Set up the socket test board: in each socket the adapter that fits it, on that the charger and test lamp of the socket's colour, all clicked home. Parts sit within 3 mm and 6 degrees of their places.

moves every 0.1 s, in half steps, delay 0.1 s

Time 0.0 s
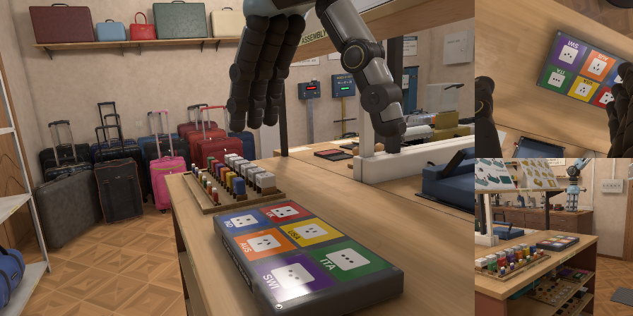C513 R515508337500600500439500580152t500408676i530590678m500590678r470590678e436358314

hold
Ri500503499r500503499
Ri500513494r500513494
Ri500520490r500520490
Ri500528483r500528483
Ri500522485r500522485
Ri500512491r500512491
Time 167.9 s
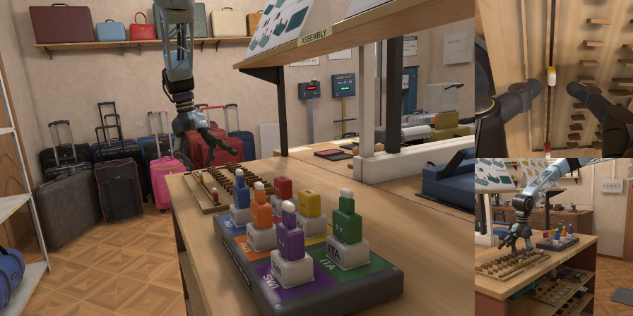C513 R458555495510599503595489531033t500471676i530625657m500527678r470622659e464426395

R501502498t500502500m500497500r500503497
R501510498t500505500m500494500
R498524499
R498534499t500505500m500494500r500503497
R498540499t500505500m500494500
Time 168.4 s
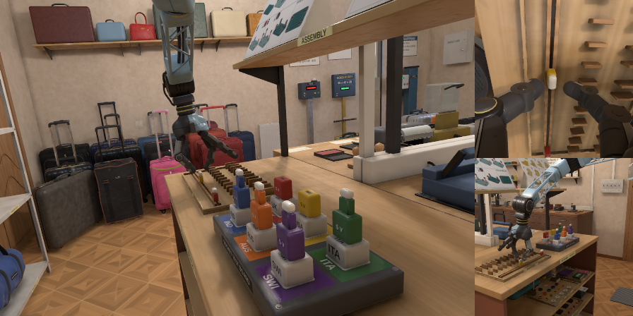C513 R458560495510599503595489531022t500476676i530625657m500521678r470621660e464428396

R500536500t500505500m500494500
R500526500t500505500m500494500
R499514502t500505500m500494500
Rt500505500m500494499
Rt500501500m500497499
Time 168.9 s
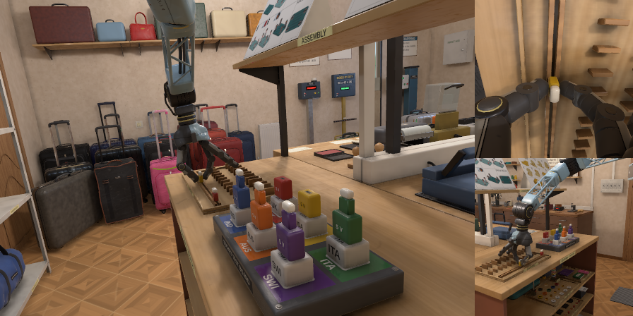C513 R458565495510599503595489531010t500482676i530625657m500515679r470621661e463432398

R501498498t500514494i500496503m500475488r500502498
R501488498t500528484i500493506m500456471r500499501e502498492
R502472496t500538476i500493506m500445457r500495504
R508452484i500492506r500493505
R519440467i500492506r500492506
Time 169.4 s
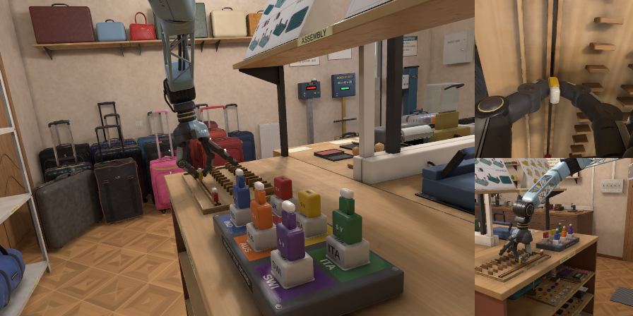C513 R459560494510599503595489531005t500484674i530617663m500513678r470615665e464428395

R537448438t500536478i500492506r500492505e513454433
R549464415i500492505r500492505e511466416
R557476403i500492505e507472405
R557478403i500492505r500493504e503468408
R555480402i500492505r500494504e499468408
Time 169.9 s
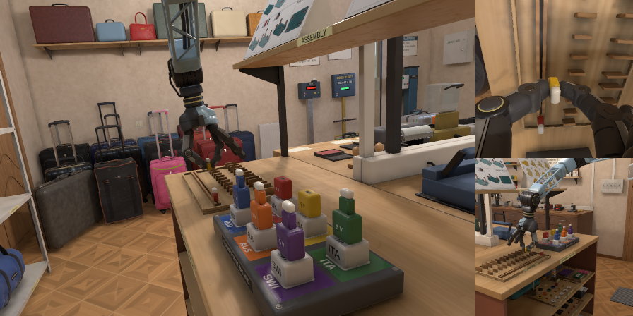C513 R470551475510599504595489531005t500484674i530606671m500513678r470606671e466420379

R555478402i500493504r500494503e495468411
R557476403e492468413
R554480404499502502500e490472417
R556478405i500498501r500498501
R557480403r500497501e484472425
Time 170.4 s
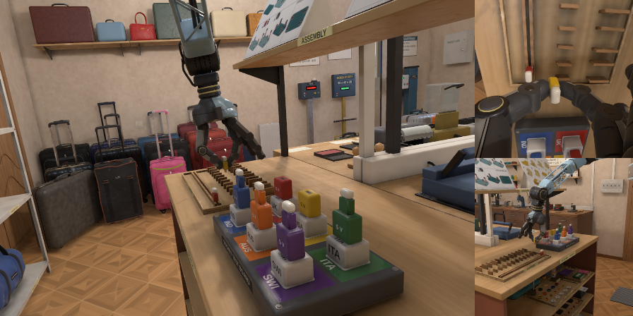C513 R484545450510599504595489530005t500484674i530598675m500513678r470599675e465412355

R557478403e481474426
R557478403e478476427
R555478402r500498500e477476430
R555478402e476482432
R557478403e473482433
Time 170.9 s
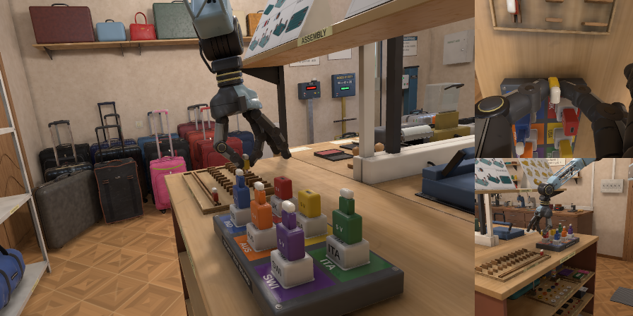C513 R500539422510599503595490530005t500484674i530597676m500513678r470594676e458404332

R556480405e475484443
R554480404e475486447
R557476403e473486446
R555478402e475492452
R556482405e474496454
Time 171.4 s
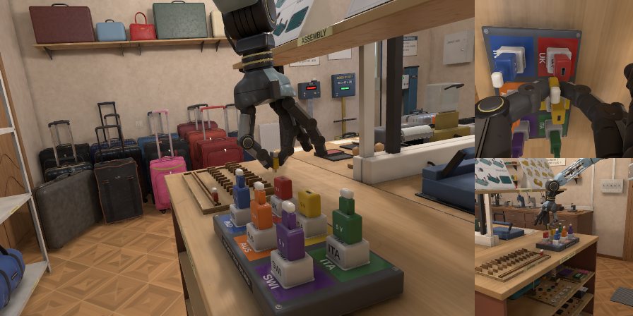C513 R513534399510599503595490530005t500484674i530597676m500513678r470594676e452401320

R553492412e478506460
R545504422
R529516450
R514522476
R502516496
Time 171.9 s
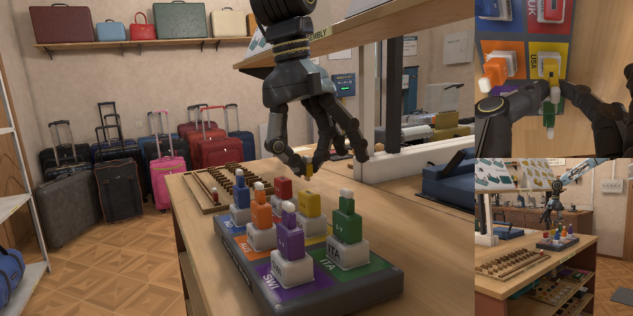C513 R524535380509599504595490530005t500484674i530597676m500513678r470594676e447403311

R499506502
hold
hold
R500504500
R498508499501498498500
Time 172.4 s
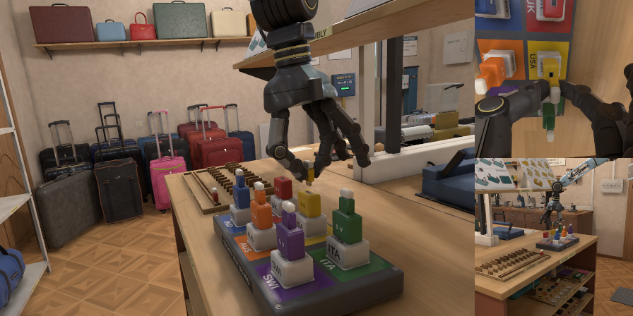C513 R524536380510599503595490530005t500484674i530597676m500513678r470594676e448404311

R498514499
R498520499
R499522502
R499520502
R500518500
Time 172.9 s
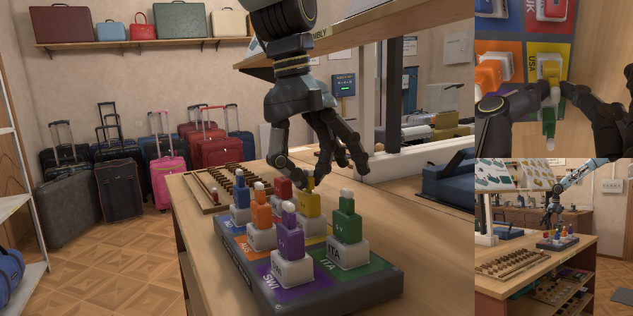C513 R524540380511599504594489531005t500485674i530597676m500513678r470594676e448407311

R499524497
R501528498
R498532499
hold
hold
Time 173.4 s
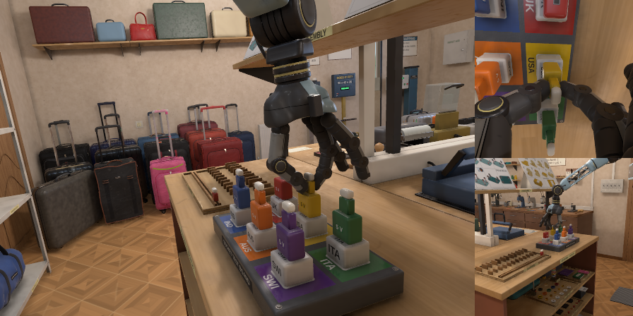C513 R524542380511599504594488531005t500485674i530597676m500513677r470594676e448408312

R501516498
R501508498
R501504498
hold
R500502500
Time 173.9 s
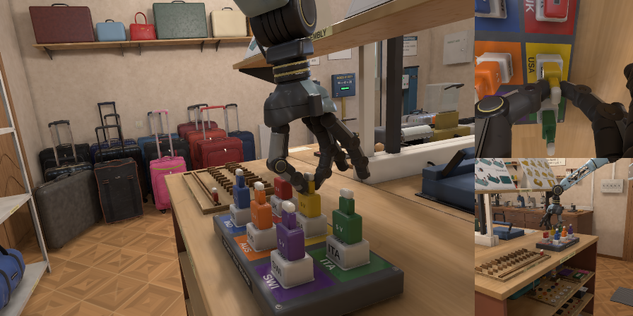C513 R524542380511599504594489531005t500485674i530597676m500513677r470594676e448408312

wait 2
R498504499t500519491m500468483
Rt500501500m500499500
R501496498t500499500m500500501
R500482500m500499500
R496456507t500500499m500499499
R492440521t500500499i500502499m500500499r500502499e496462498
R481460551t500495500i500505497m500505499r500506498e509476518
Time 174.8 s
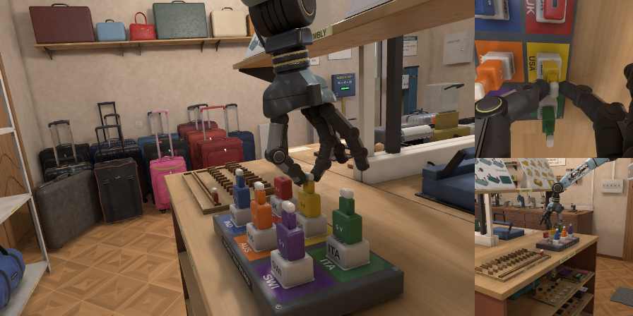C513 R523534382511599504594489531009t500483674i530597676m500515678r470594676e448402311

R473498581t500489501i500515491m500510500r500518491e524498541
R471522599t500488501i500519487m500511500r500517490e531514554
R468528600t500492501i500516489r500516490
R465528597i500513490r500514490
R463528596i500508494
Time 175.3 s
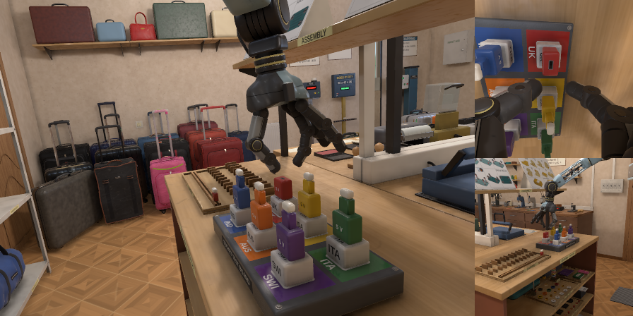C513 R516538405511599504595489531032t500472675i530618662m500526678r470617663e455404324

R460528594i500506495r500508494e525520557
R451528590e524522559
R439526581i500502498e518518549
R431526575500500500500r500501499e517516546
R422526566e513518540
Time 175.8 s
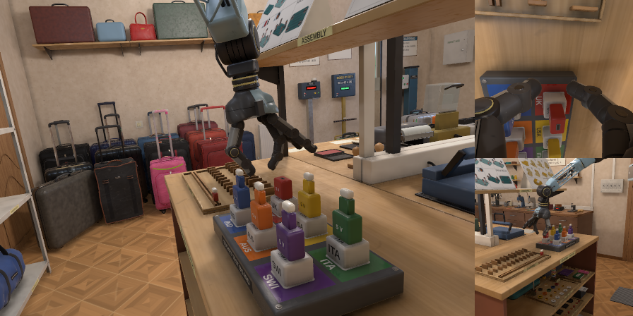C513 R502545428510599503595489531032t500471675i530624657m500527678r470624657e460409338

R419520560e513512538
R408526555e512518535
R413520553e509516536
R419524547e508522533
R430522541e507524535
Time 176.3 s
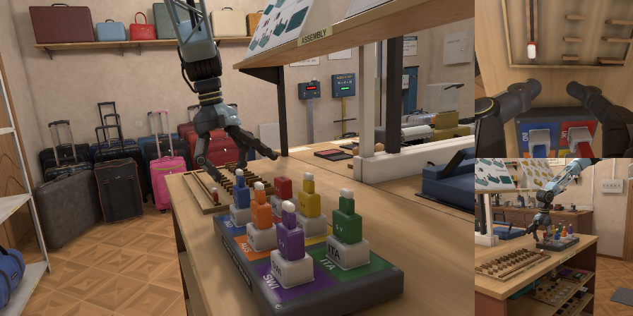C513 R482550441511599503595489530032t500471675i530624657m500527678r470625657e463412346

R454524526
R478522513
R491514504
R497504501
hold
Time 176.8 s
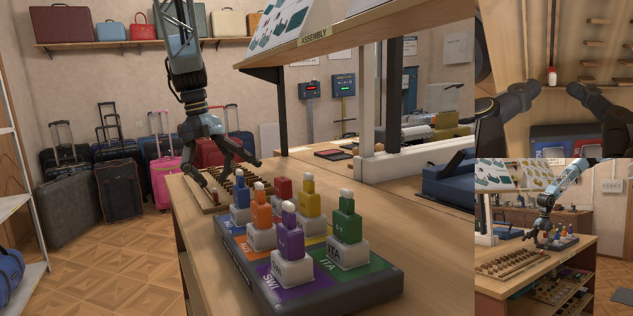C513 R474555446510599503595489531032t500471675i530624657m500527678r470625657e464417352

hold
hold
hold
R501500498
hold
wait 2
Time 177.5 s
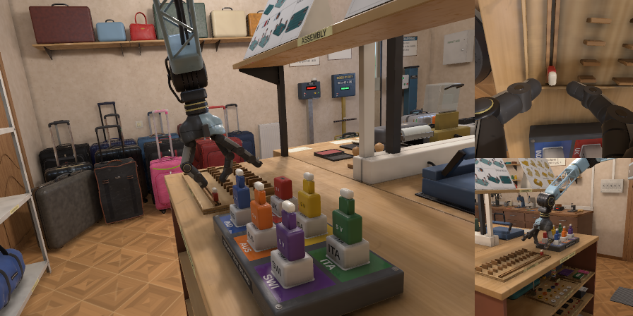C513 R474555446510599503595489531032t500471675i530624657m500527678r470625657e464417352

R499512502t500502500m500497500
R501526503t500504500m500495500
R502536501
R502540501500502500500t500504501m500495500e499534506
R498536499t500504501m500495500e498534504
R498526499t500504500m500495500
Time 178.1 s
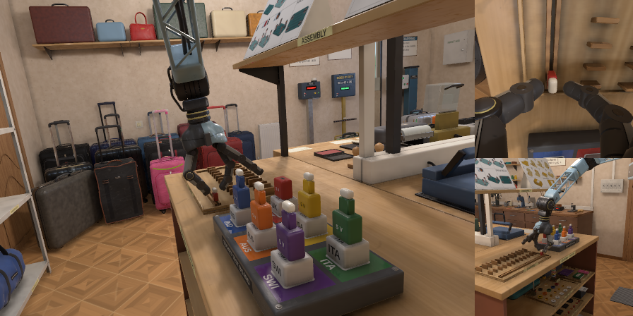C513 R474563446510599503595490530023t500475676i530624657m500521678r470625657e464424353

R502512501t500505500m500495500
Rt500505500m500495500
Rt500505500m500495500
R498498499t500505500m500495500
R498486499t500501500m500499500
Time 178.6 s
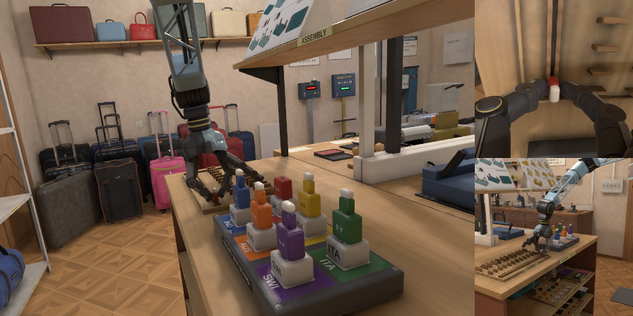C513 R474565446510599503595489530011t500481676i530624657m500515678r470625657e464424354

R501470498t500515494i500497503m500477489r500496503
R508446493t500529484i500494505m500457472r500493506e500458482
R520426483t500538476i500493506m500446458r500493506e497444470
R539424461i500492506r500492506e494436459
R560434443499500502500t500537477i500492506r500492506
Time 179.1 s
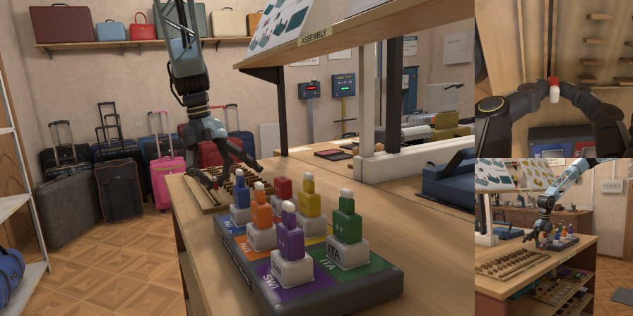C513 R477553444511599503595489530005t500484675i530619662m500513677r470618662e463413348

R572448431t500536478i500492506r500492506e484452443
R577460427i500492505r500492505e482470442
R577466422i500492505r500492505e480478441
R579466421i500492505r500492505e481478448
R579468423i500492505r500492505e481480453
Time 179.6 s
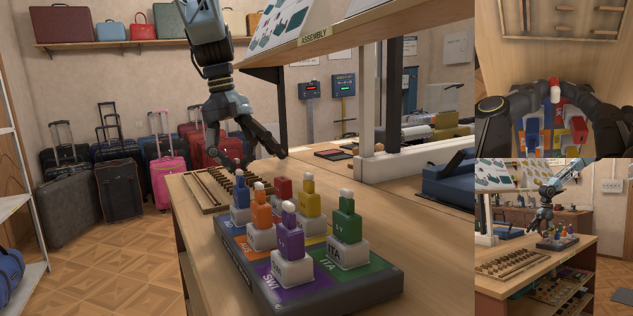C513 R494542427510599503595490530005t500484675i530608669m500513677r470607670e460405336

R578468425i500492504e480482454
R573472429i500493503e483488462
R565478436i500495502r500499500e487496471
R546494458i500496502
R525510477
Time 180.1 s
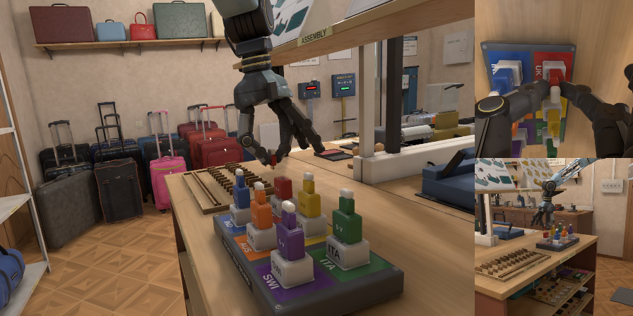C513 R514534407509600503595490530005t500484675i530597675m500513677r470599675e455402324

R508512493r500497501
hold
R499500502
Rr500497501
hold
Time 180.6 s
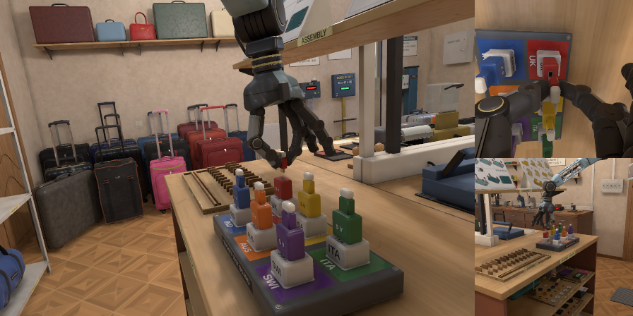C513 R516536405510599503595490530005t500484675i530594676m500513677r470596676e455403324

hold
hold
R497500501
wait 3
R500504500500498500500
R500508500
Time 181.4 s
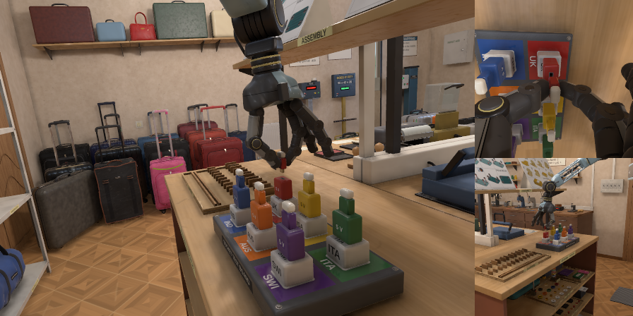C513 R516536405510599503595490530005t500484675i530594676m500513677r470594676e455403324

R500514500
R500518500
R498520499
R498520499
R500518500
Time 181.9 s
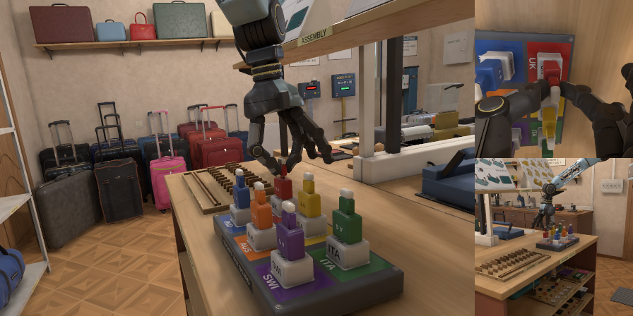C513 R516540405510599503595490531005t500485674i530594676m500513677r470594676e455405325

R500522500
R500528500
R500530500
R500528500
R500522500
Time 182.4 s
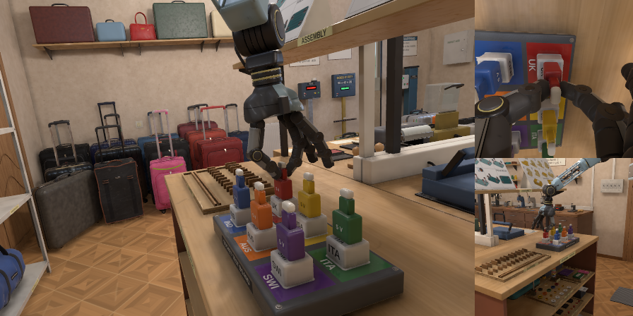C513 R516542405510599503595489531005t500485674i530594676m500513676r470594676e456407326

R500514500
R500506500
R500504500
R500502500
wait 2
Rt500519491m500469484
Rt500501500m500499500
R500494500t500499500m500500501
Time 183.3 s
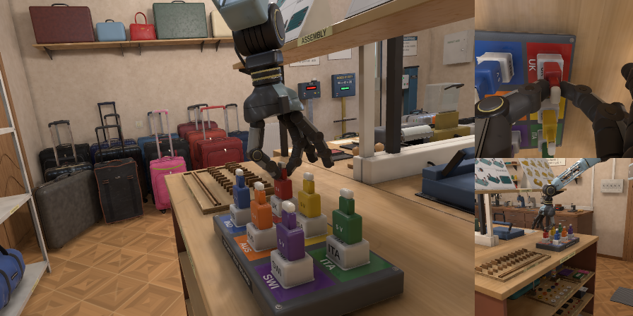C513 R516542405510599503595489531005t500485674i530594676m500513677r470594676e455406326

R500478500
R500448500t500500499m500499499e494470490
R494422499t500500499m500499498e486448479
R471412495t500496500i500502499m500504499r500502499e481436475
R449416490t500490501i500515492m500510501r500515492e474432467
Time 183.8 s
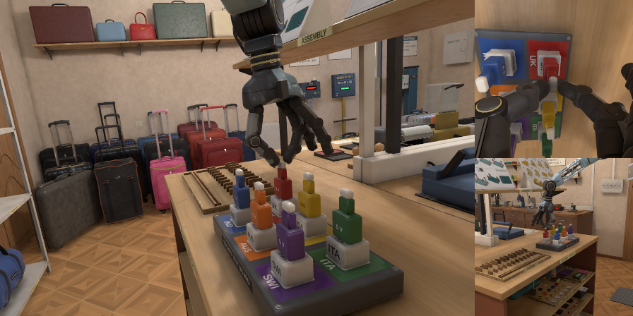C513 R515533405510599503595489531009t500483674i530594677m500514677r470594676e454400323

R434432485t500486501i500520489m500514501r500520489
R431448486t500485501i500522486m500514501r500517490
R445466488t500485501i500516489m500513500r500514490
R466480492t500486500i500511491m500513500r500512491
R484492496t500487500m500512500
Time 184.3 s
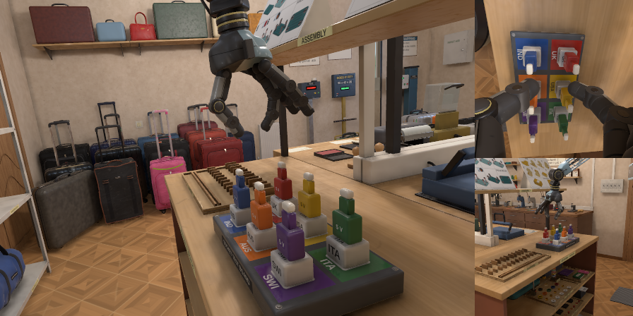C513 R501516402511599503595489531041t500467676i530618663m500531678r470615665e447384315

Rt500488500i500502498m500512500r500506495
Rt500492500i500505496
Ri500505496
Rt500498500i500504496
Ri500501499
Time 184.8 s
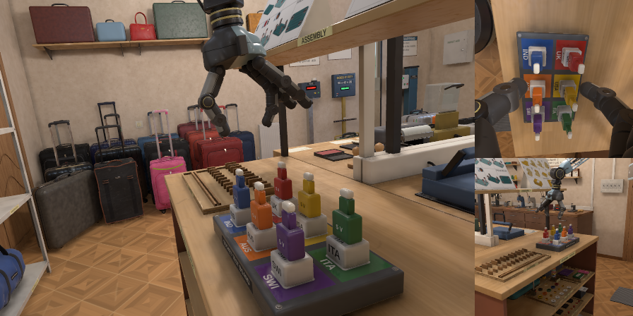C513 R499515402510599503595490531071t500452676i530624658m500546678r470624657e446383315

Ri500502498
hold
hold
hold
hold
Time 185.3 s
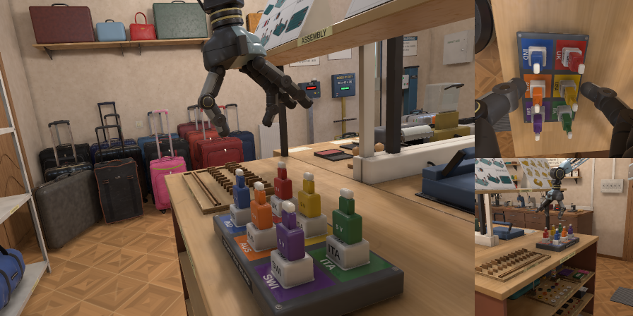C513 R499515402510599503595490531071t500452676i530623659m500546678r470625657e446383315

hold
hold
hold
hold
hold
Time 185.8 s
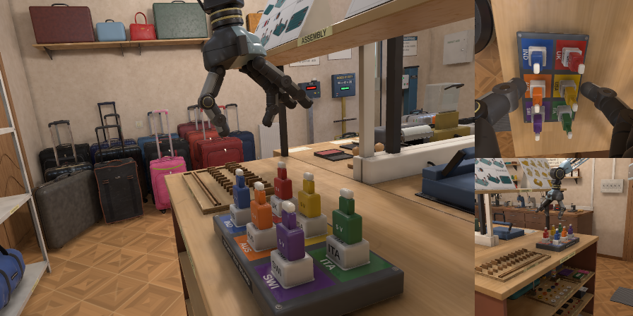C513 R499515402510599503595490531071t500452676i530623659m500546678r470625657e446383315

done
